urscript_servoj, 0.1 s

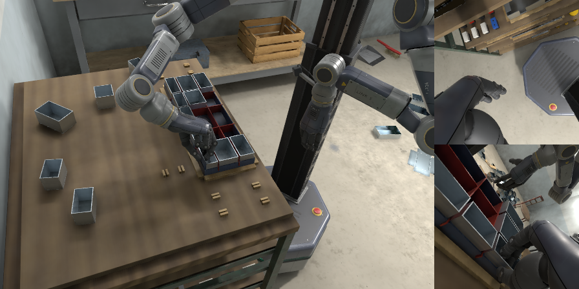R joints 28 63 -75 50 109 -94 -133, 505 -99 940, 11 40 -91, -81 56 15, 1, tips 14 38 124, 24 54 126, 7 55 125, -10 43 56, -22 42 51. L joints 51 37 -130 125 29 -103 75, 140 88 880, -60 23 -76, -75 15 64, 96, tips 15 12 123, 21 -106 124, 4 -106 125, -13 -107 122, -28 -104 102. Torso joints 666. Base. Camera 1005 242 1576, -61 -37 -70, -56 82 6
servoj([0.4885, 1.0971, -1.3073, 0.8643, 1.9008, -1.6463, -2.3200]) # right
rq_move(252) # right
set_thumb([0.014, 0.038, 0.124]) # right
set_index([0.024, 0.054, 0.126]) # right
set_middle([0.007, 0.055, 0.125]) # right
set_ring([-0.010, 0.043, 0.056]) # right
set_little([-0.022, 0.042, 0.051]) # right
servoj([0.8862, 0.6467, -2.2728, 2.1755, 0.5082, -1.7976, 1.3120]) # left
rq_move(0) # left
set_thumb([0.015, 0.012, 0.123]) # left
set_index([0.021, -0.106, 0.124]) # left
set_middle([0.004, -0.106, 0.125]) # left
set_ring([-0.013, -0.107, 0.122]) # left
set_little([-0.028, -0.104, 0.102]) # left
set_torso([0.666])
set_base([0.000, 0.000, 0.0000])

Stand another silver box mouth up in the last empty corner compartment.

servoj([0.4929, 1.1033, -1.3013, 0.8777, 1.9025, -1.6529, -2.3060]) # right
rq_move(206) # right
set_thumb([0.015, 0.028, 0.124]) # right
set_index([0.024, 0.064, 0.126]) # right
set_middle([0.007, 0.063, 0.125]) # right
set_ring([-0.010, 0.041, 0.058]) # right
set_little([-0.022, 0.040, 0.054]) # right
servoj([0.8863, 0.6467, -2.2738, 2.1765, 0.5076, -1.7980, 1.3132]) # left
set_base([0.000, 0.000, -0.0001])
